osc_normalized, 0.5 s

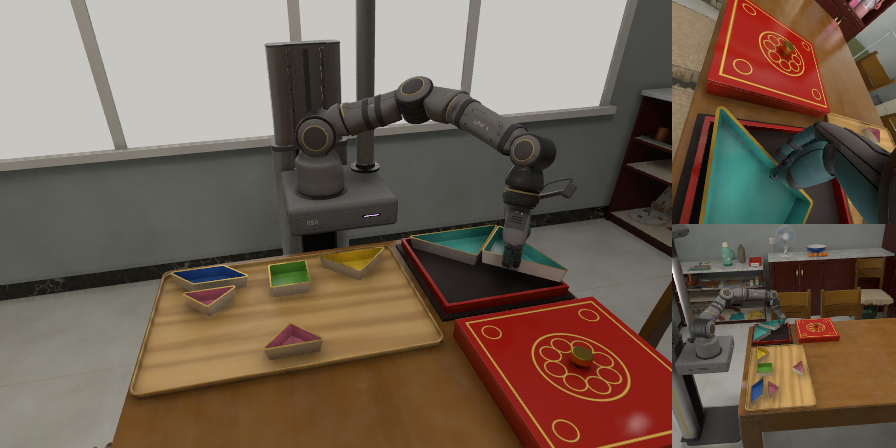R 486 323 850, -22 17 -96, 70 -66 -28, 0, tips 12 33 104, 20 44 105, 5 45 105. Base. Camera 1102 -145 1324, -87 15 -48, 19 98 -4

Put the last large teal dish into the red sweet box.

[-0.051, 0.021, -0.051, 0.029, 0.037, 0.000, 1.00, 0.000, 0.000, 0.000, 0.000, 0.000, 0.000, 0.000, 0.000, 0.000, 0.000, 0.000, 0.000]
